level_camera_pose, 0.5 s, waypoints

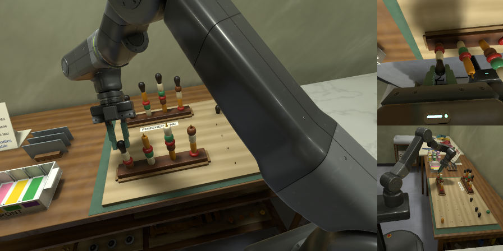R -233 392 435, 9 86 -49, 98 0 18, 24. Base. Camera 533, -6 61 79, 100 9 0
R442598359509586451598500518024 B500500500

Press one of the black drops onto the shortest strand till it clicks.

R442599359509587451598500518015
